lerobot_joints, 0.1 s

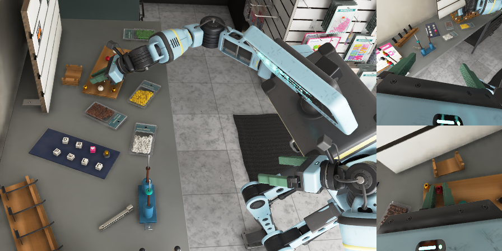R joints 128 62 -92 86 -136 53 63, 730 -487 838, 77 -28 -58, -35 -94 -1, 18. L joints 114 62 -14 142 102 -84 17, 378 191 1072, 60 -62 -50, -79 -53 -30, 110. Torso joints 233. Base. Camera 830 684 1832, -27 -64 -72, -95 28 11
{"right_j1.pos": 127.7, "right_j2.pos": 61.6, "right_j3.pos": -92.4, "right_j4.pos": 86.3, "right_j5.pos": -135.5, "right_j6.pos": 53.0, "right_j7.pos": 62.5, "right_grip.pos": 16, "left_j1.pos": 114.0, "left_j2.pos": 61.6, "left_j3.pos": -14.4, "left_j4.pos": 141.6, "left_j5.pos": 102.4, "left_j6.pos": -84.1, "left_j7.pos": 16.9, "left_grip.pos": 100, "t1.pos": 233.2, "forward.pos": 0.0, "left.pos": 0.0, "turn_left.pos": 0.0}

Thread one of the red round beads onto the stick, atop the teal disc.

{"right_j1.pos": 130.9, "right_j2.pos": 61.2, "right_j3.pos": -91.9, "right_j4.pos": 89.3, "right_j5.pos": -133.5, "right_j6.pos": 56.5, "right_j7.pos": 61.4, "right_grip.pos": 11, "left_j1.pos": 114.0, "left_j2.pos": 61.6, "left_j3.pos": -14.4, "left_j4.pos": 141.5, "left_j5.pos": 102.4, "left_j6.pos": -84.1, "left_j7.pos": 16.9, "left_grip.pos": 100, "t1.pos": 233.0, "forward.pos": 0.2, "left.pos": -0.1, "turn_left.pos": 0.0}
